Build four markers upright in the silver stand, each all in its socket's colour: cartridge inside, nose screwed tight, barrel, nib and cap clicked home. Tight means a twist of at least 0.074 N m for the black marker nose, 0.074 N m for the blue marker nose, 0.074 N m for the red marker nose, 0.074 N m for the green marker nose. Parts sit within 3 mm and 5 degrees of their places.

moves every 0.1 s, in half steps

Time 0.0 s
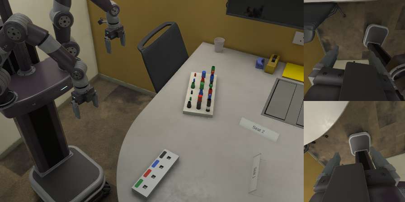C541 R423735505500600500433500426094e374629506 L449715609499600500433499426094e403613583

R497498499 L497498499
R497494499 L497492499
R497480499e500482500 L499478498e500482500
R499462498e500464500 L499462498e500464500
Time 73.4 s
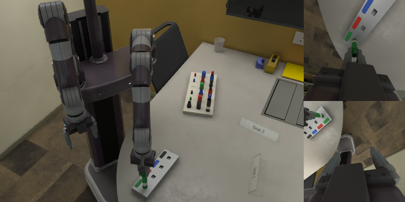C541 R431719444500600500416500446094e418607485 L490763437501600500598499480018e489659489

L499502503501566502500
L499504503500596500500
L501504504500606500500
L501504504500608500500
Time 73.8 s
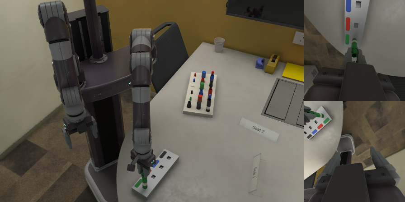C541 R431719445500600500416500446094e418607485 L490763437500600500571500430019e489660489

L501498502500472500500
hold
hold
hold
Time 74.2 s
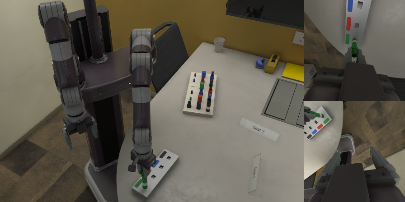C541 R431719444500600500416500446094e418607485 L490763437500600501579500439018e489660489

hold
L501498502499510498500
L501498502500518500500
L501498502500522500500
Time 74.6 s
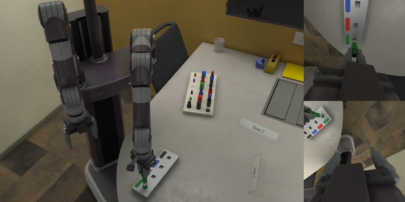C541 R431719444500600500416500446094e418607485 L490763437500600501574501433018e489660489

L501498502499522498500
L501498502499522498500
L501498502497520499500
L501498502498520501500
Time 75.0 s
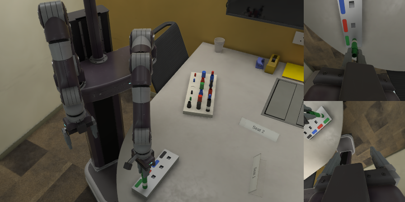C541 R431719444500600500416500446094e418607485 L490763437500600500563500422018e489660489

L501498502500522500500
L501498502499522498500
L501498502499522498500
L499498503500498500500
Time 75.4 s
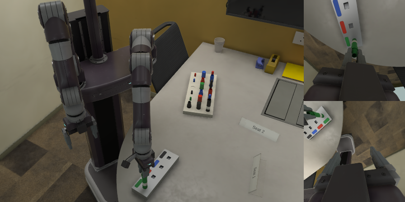C541 R431719444500600500416500446094e418607485 L490763437500600501552501415018e489660489

hold
hold
hold
hold
L501498502500504500500
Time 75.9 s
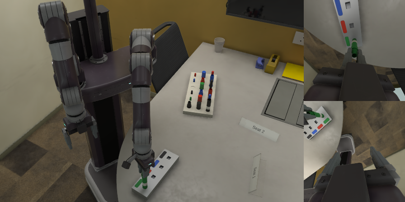C541 R431719444500600500416500446094e418607485 L490763437500600501556501417018e489660489

L501498502500506500500
L501498502498506501500
hold
hold
L499498503
